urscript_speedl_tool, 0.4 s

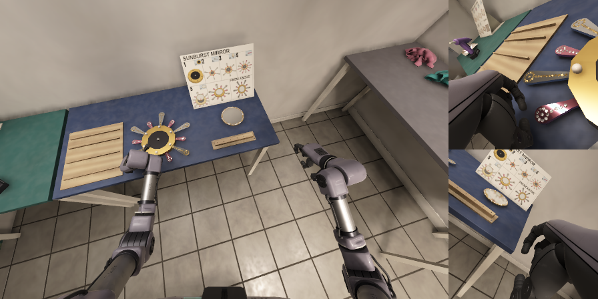R 351 652 251, -4 99 13, -25 -13 96, 20, tips 16 22 108, 23 71 109, 5 43 74, -11 40 66, -27 38 60. L -458 769 247, 0 100 0, 98 0 -18, 4, tips 16 -33 109, 22 -60 110, 5 -43 74, -11 -40 66, -27 -38 60. Base. Head 0 66. Camera 786, 0 91 41, 100 0 0

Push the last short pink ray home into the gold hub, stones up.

speedl(in_tool([0.000, 0.000, 0.000, 0.00, 0.00, 0.00]), a=5) # right
rq_move(201) # right
set_thumb([0.000, 0.000, 0.000]) # right
set_index([0.000, 0.000, 0.000]) # right
set_middle([0.000, 0.000, 0.000]) # right
set_ring([0.000, 0.000, 0.000]) # right
set_little([0.000, 0.000, 0.000]) # right
speedl(in_tool([0.001, 0.003, 0.052, 0.00, 0.00, 0.00]), a=5) # left
rq_move(244) # left
set_thumb([0.000, 0.000, 0.000]) # left
set_index([0.000, 0.000, 0.000]) # left
set_middle([0.000, 0.000, 0.000]) # left
set_ring([0.000, 0.000, 0.000]) # left
set_little([0.000, 0.000, 0.000]) # left
set_base([0.000, 0.000, 0.000])
set_head([0.00, 0.00])
